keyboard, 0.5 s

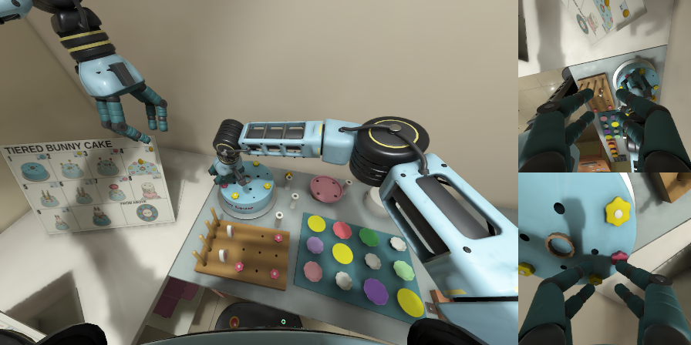R -113 461 393, -21 94 29, -81 0 -58, 28, tips 19 -22 131, 19 22 131, -19 22 131, -19 -22 131. L -236 217 309, 16 98 -8, 45 0 90, 29, tips 19 23 131, 19 -22 131, -19 -22 131, -19 23 131. Base. Camera 579, 0 75 66, 100 0 0

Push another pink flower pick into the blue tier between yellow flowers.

R> r12
